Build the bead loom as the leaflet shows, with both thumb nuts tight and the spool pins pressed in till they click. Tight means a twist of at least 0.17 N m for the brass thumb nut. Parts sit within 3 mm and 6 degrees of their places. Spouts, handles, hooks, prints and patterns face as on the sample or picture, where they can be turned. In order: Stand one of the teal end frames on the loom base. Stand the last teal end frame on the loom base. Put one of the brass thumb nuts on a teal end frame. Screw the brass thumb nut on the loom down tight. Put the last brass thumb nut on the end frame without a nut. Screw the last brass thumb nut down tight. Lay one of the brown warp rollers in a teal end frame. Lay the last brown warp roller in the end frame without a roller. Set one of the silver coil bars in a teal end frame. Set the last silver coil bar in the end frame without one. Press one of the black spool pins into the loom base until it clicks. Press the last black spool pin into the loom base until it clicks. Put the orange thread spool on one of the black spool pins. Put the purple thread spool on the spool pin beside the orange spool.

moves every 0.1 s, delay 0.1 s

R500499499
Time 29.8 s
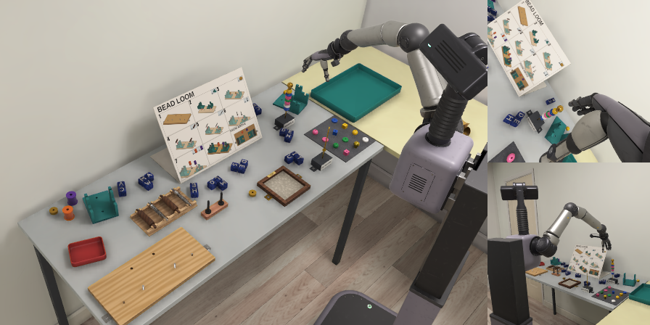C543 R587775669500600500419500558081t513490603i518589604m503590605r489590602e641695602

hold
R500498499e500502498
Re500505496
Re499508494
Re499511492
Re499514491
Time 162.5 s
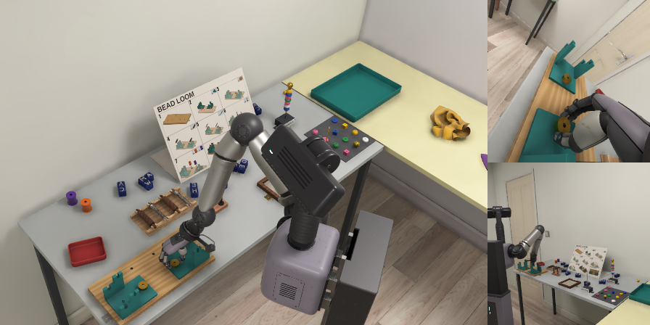C543 R470841500501600498402500479020t510521604i520554605m505554605r492535548e519733534

R502499500502573500500
R502499499502572500500
R501499499502572500500e478504450
R501499498501572500500
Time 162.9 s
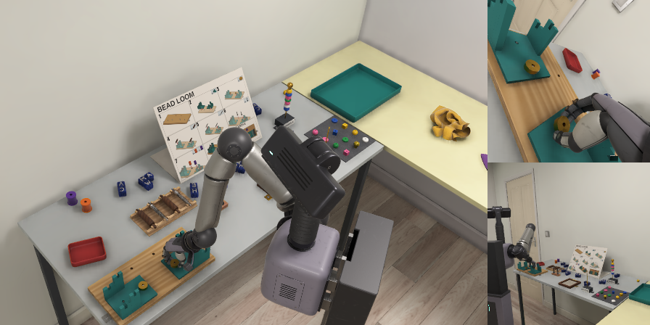C543 R470841500500600499418500557020t512521604i520555605m505554605r492536547e511729513

R501500498501573499500
R500500498500573499500
R500500497500573499500
R500500497499569499500
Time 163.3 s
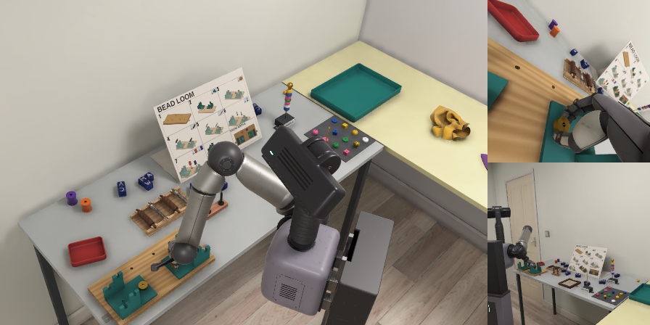C543 R470841500499600500485499599021t512521604i520554605m505554605r492536547e505734504

R500500497499550499500
hold
hold
R500499499500503500500
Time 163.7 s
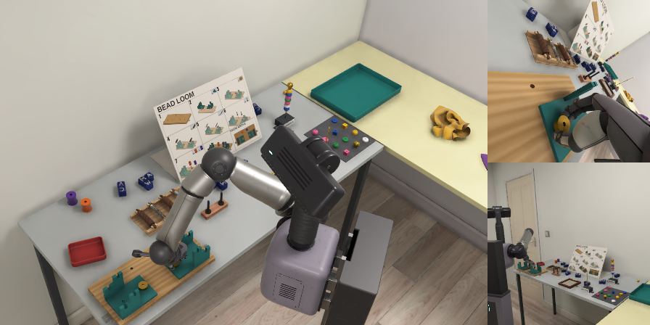C543 R471841500500600500537500593020t513522604i520555605m505554605r492536547e501741506

Rt504511498i500494499
Rt503507499i500495499m499498499
R499499499500498500500t501504500i500498500m500499500
R499500499500495500500t499500500i499500500m501500500
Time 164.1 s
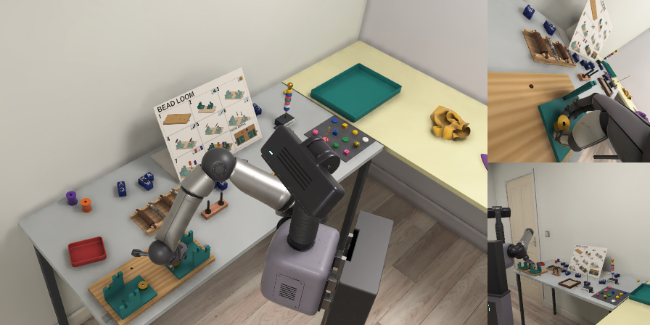C543 R471841500500600500539500592021t513522604i520556605m505555605r492536547e501741506

R499500499500482500500t500499500i499502500m501501500
R499500500500462500500t500497500i500503500m500503500
R500500500500443500500t500496500i500504500m500504500e513477492
R500499499500432500500
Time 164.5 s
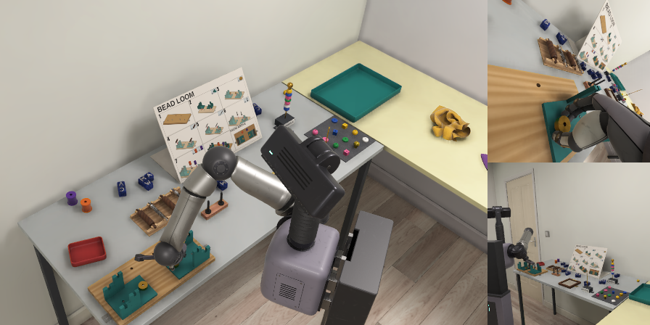C543 R470841500500600500515500599026t513520604i520558606m506558605r492536547e502739505

R501499499500428500500i500503500m500504500r500499502
R502499499500428500500r500499504
R502499499500427499500t500499500r500498505
R502500498500427499500r500499505
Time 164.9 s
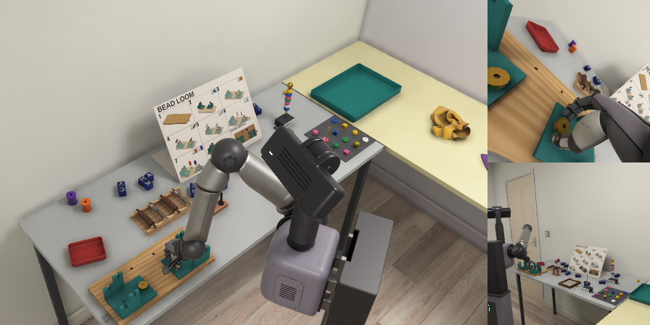C543 R470841500499600500439499579032t513517604i520562606m506562605r492535550e507731504

R502500497500427499500r500499504e521498553
R502500498500427500500r500500503
R502499498499427501500
R501499499499426501500
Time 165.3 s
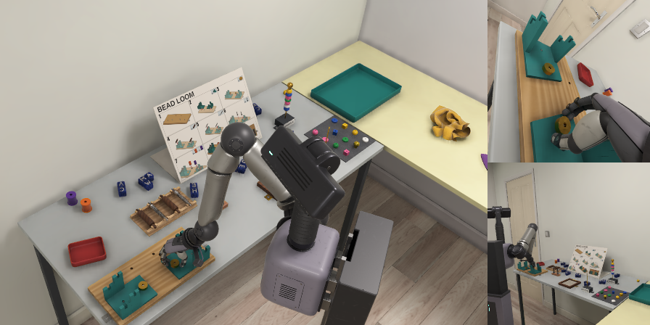C543 R470841500501600500400501510033t512517604i520562606m506562605r492534555e513729518

R501499499500426501500
R501500501501427501500
R500500503501427501500e525555556
R499500505501427501500
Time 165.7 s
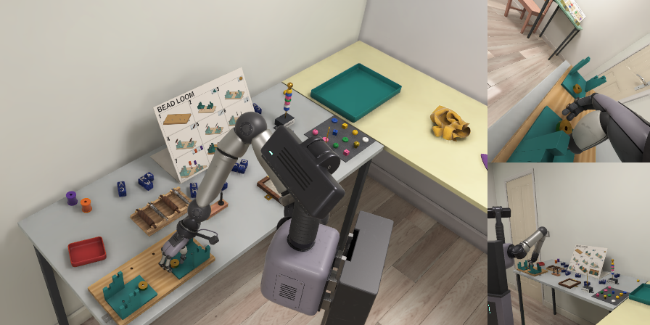C543 R471841498501600499426500433033t512517604i520562606m506562605r492534555e522737541

R499500506500428501500
R500499504500428501500
R501499501500427500500
R501499499499427500500
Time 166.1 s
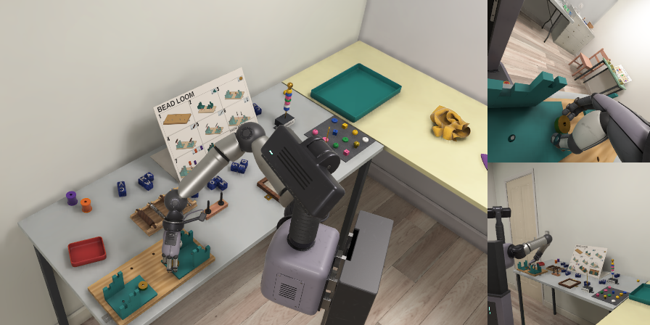C543 R470841500500600501498501400033t513516604i520562606m506562605r492534555e523755551

R501499498499427499500
R501499499499427499500
R501498498500427499500
R501498498500427499500
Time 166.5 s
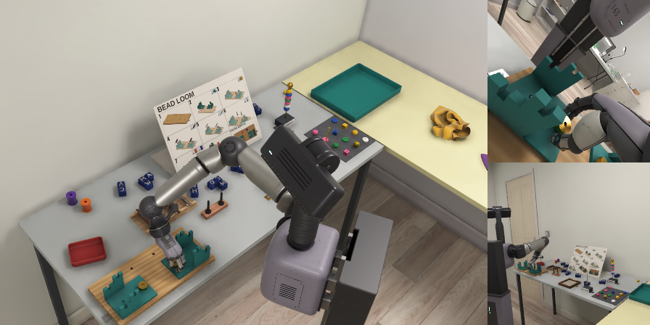C543 R470842500499600500565500424033t513516604i520562606m506562605r492534555e511762542

R501498498500427500500
R501499499500427500500
R501499499501439500500
R501499499501461499500
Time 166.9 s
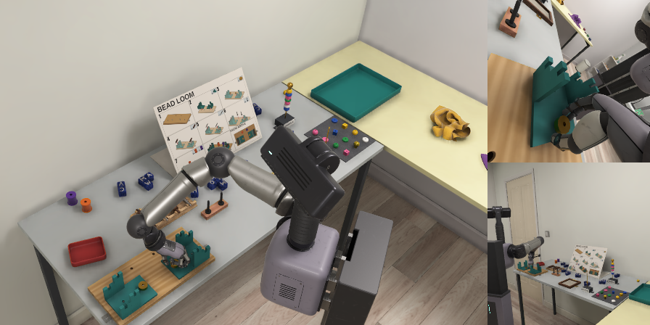C543 R470841500499600499600501506033t513516604i520562606m506562605r492534555e502762530

hold
R500499500
hold
hold
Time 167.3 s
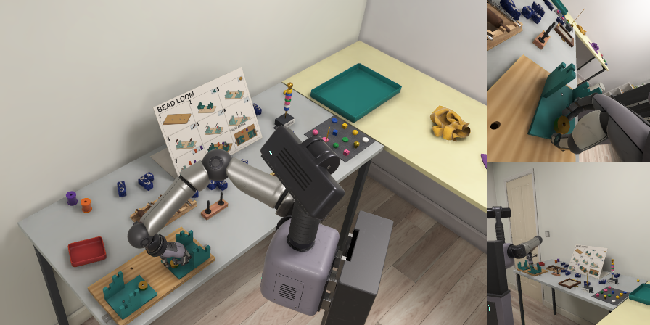C543 R470841500500600500595500530033t513516604i520562606m506562605r492534555e500760525

R500500499500501500500t500504500i500495500m500496500
R501500499500502500500t500505500i500494500m500495500
R501500499500503500500t500505500i500494500m500495500
R501499499500504501500t500505500i500494500m500495500
R500499499500506501500t500499500i500494500m500495500
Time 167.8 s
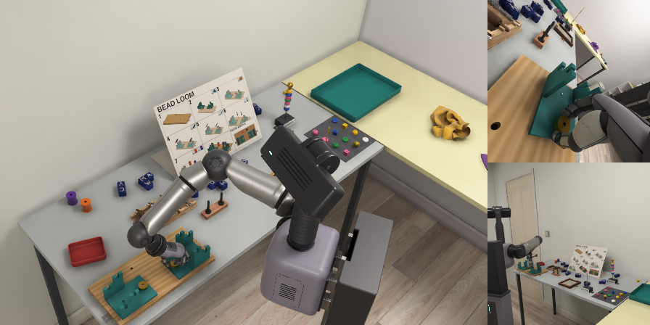C543 R470841500501600500596499528025t513520605i520557606m505558605r492534555e500760525

R500499499500512500500t500499500i500499500m500495500
R500500500500530500500t500504499i500497499m500499499
R500500499500549500500t501510498i499495498m500498498r500500499
R500500500500563500500t501514497i499493498m499496498r500500497e518507530
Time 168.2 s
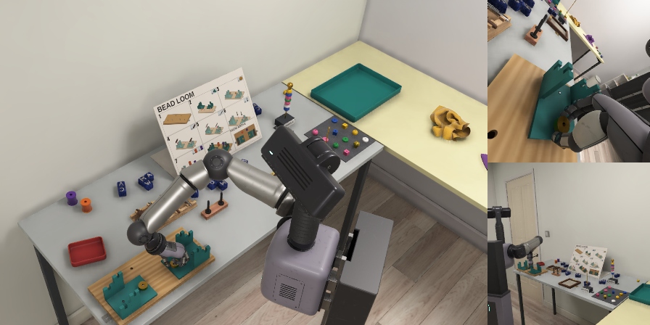C543 R471841500500600500598500520023t512519605i520555606m506555606r492534555e501761527

R500499500500569500500m499495498
R500499499500571500500t502509498i499495499m500496499
R500499499500572500500r500500498
R500499499500573500500i499494498r500500498
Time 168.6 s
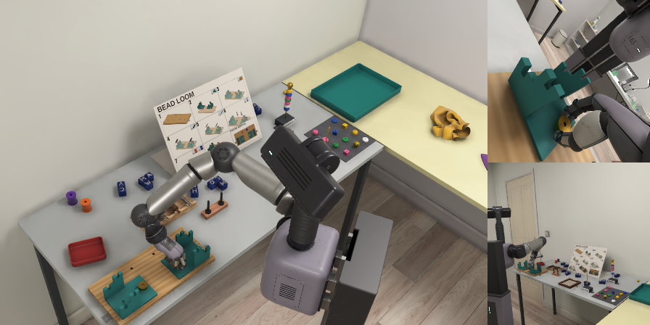C543 R470842500499600500583501445021t512521604i520554606m505555605r492534552e507762537

R500499499499573500500r500500498
R500499499499573500500t502509498r500500498
R500499499499572500500t502510498m499495498r500500498
R500499499499572500500t502512497i498493498m499494498r500501498
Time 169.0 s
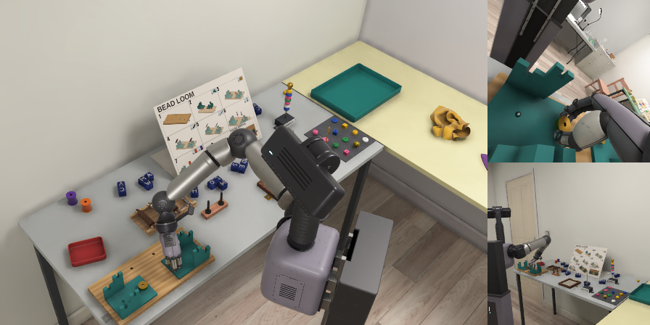C543 R470842500500600501517501401020t513522604i521554605m506555605r492534550e519757549

R500499498499572500500r500501498
R500499498499572500500
R499499498499573500500r500501499
R499499500500573500500
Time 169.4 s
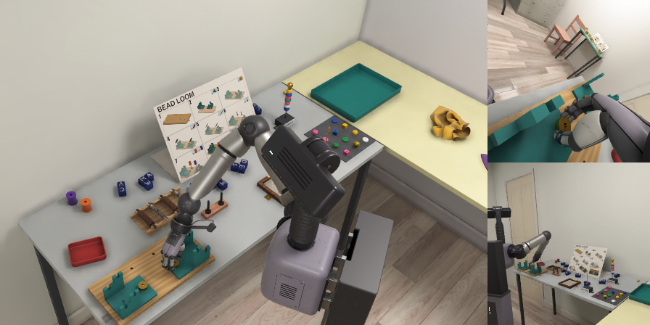C543 R471842499501600500440500420020t512521604i520553605m505554605r492535548e525745548

R500499501501573500500i500496499r500501499e464460425
R500499502502573500500
R501499502503573500500e469482419
R501500502503573500500
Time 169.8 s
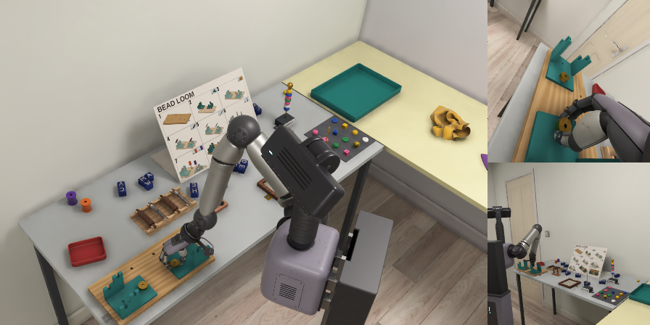C543 R470842499501600498402500479019t512521604i520552605m505555605r492536547e516730525

R501499501502572500500e480498435
R501499501501572500500e483507457
R502500500501573500500
R502500499500573499500
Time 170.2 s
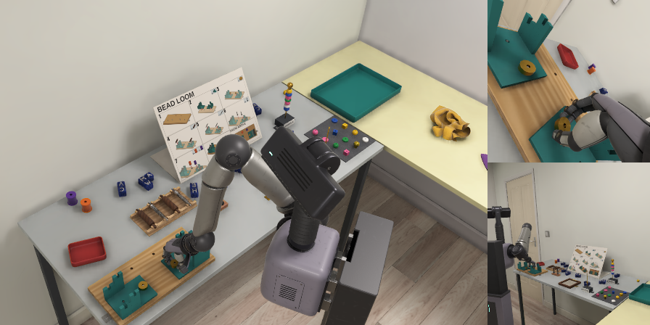C543 R470841500499600500424500565020t514521604i520552605m505554605r492536547e509728503

R502500498500573499500t499512497m500496498
R502500498499572499500
R502500498499568499500
R503500498499550499500
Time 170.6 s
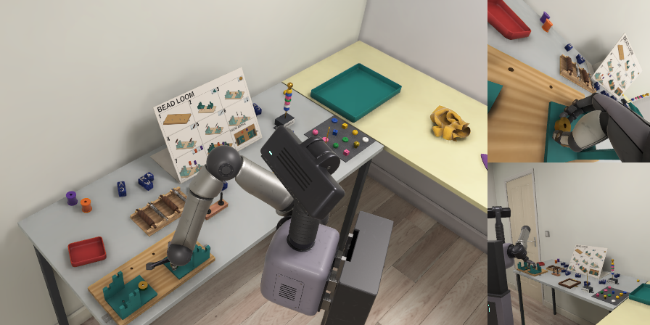C543 R470841500499600501496499600020t512521604i520552605m505555605r492536547e504735501

hold
hold
hold
hold
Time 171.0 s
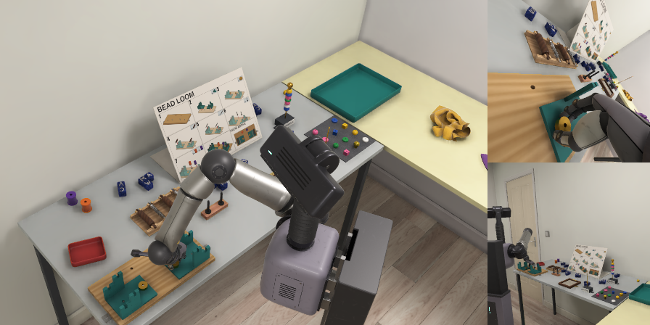C543 R470842500500600501538499593020t513522604i520553605m505555605r492536547e501740503

hold
R501499498500497500500t500506499i499497499m500497499
R501499498500490500500t499500500i500499500m500499500
R501499498499471500500t500498500i500502500m500502500
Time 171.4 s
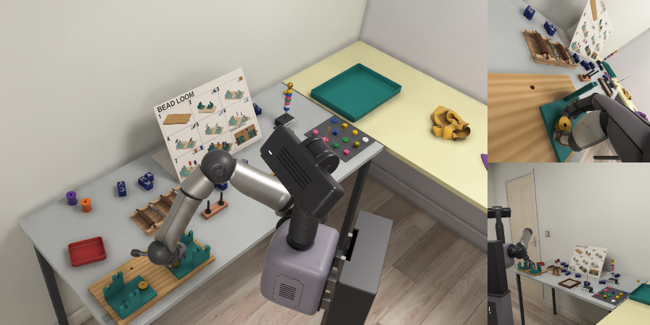C543 R470842500500600501538499592020t513522604i520553605m505555605r492536547e501740503

R501500498499451500500t500497500i500503500m500503500
R501500499500436500500t500496500i500504500m500504500
R501499499500429500500t500495500i500508500m500505500r500499502
R501499499500427500500t500497500i500506500r500499504
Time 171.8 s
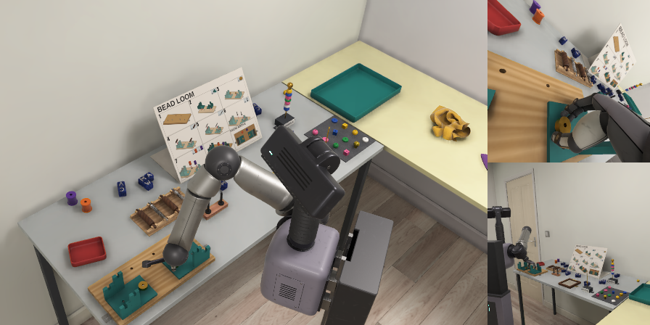C543 R470842500500600500487499599028t513518605i521557606m505559605r492536547e503736502

R502499498500427499500t500499500r500499504
R503500498500427499500r500499505
R503500498500427499500i499500500r500499505
R502500498499426499500
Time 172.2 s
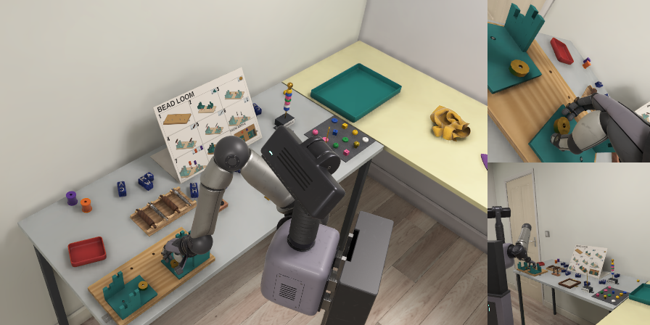C543 R470841500500600501418500558034t513516605i521562605m505562605r492534552e509729504

R501500498499426500500
R501500498499426501500r500500501
R501499499500426501500
R501499500500427501500
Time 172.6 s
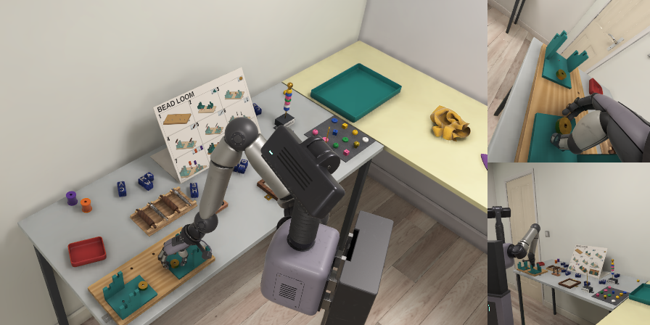C543 R470842499501600499401501489033t513516605i520562605m505562605r492534555e515730525

R500500502501427501500e535555570
R499500505501427502500e525563556
R499499506501427502500
R499499505500428501500
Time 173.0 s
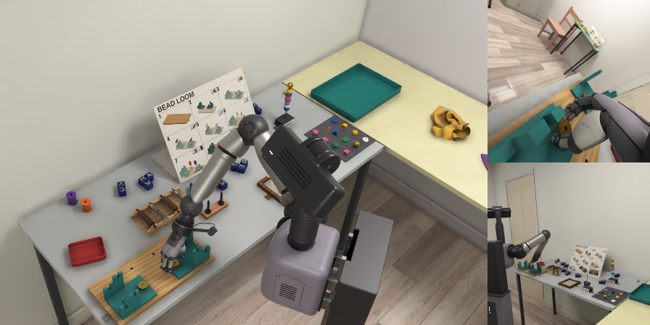C543 R471842499501600500450501413033t513516605i520562605m505562605r492534555e525745547

R500499502499428500500
R501499500499427500500
R501499499499427500500
R501498499499426499500
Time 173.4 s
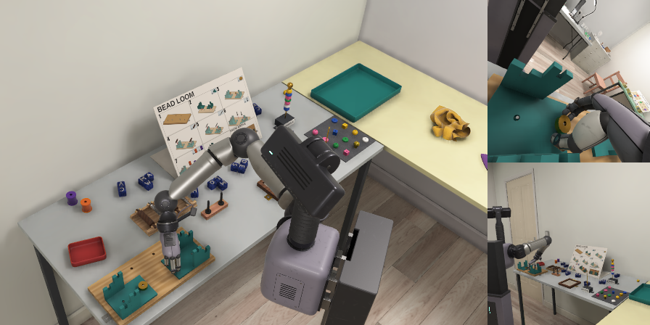C543 R470842500499600501529501404033t513516605i520562605m505562605r492534555e519759549

R501498498500427499500
R501498498500427499500
R501499498500427499500
R501499499500427499500
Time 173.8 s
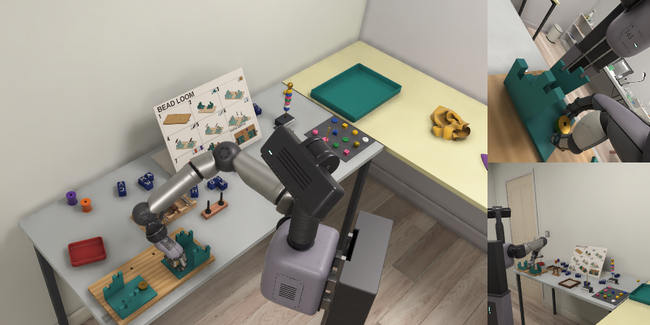C543 R470842500499600500585501447033t513516605i520562605m505562605r492534555e507763537

R501499499500431500500e482495471
R500499499500450500500
R500499499500472500500
hold
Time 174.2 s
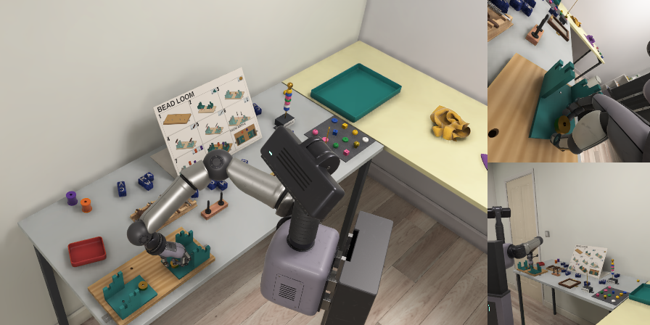C543 R470842500500600500597500524033t513516605i520562605m505562605r492534555e501762527

hold
hold
hold
R501499499501501500500t500505500i500495500m500495500
R501499499501502500500
